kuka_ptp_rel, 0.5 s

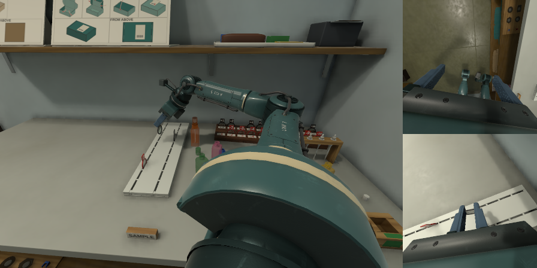R joints 79 96 -74 86 -74 56 -24, 466 -589 113, 66 11 -74, 17 -99 1, 19. L joints 129 25 -114 69 124 -98 39, 520 169 247, 0 0 -100, 0 -100 0, 110. Torso joints 253. Base. Head -67 29. Camera 65 -83 407, 34 -80 -49, -92 -39 0

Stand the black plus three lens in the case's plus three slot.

R: PTP_REL {A1 3.90, A2 6.40, A3 -1.22, A4 4.52, A5 -14.49, A6 0.39, A7 22.97}
R: GRIP(16.3)
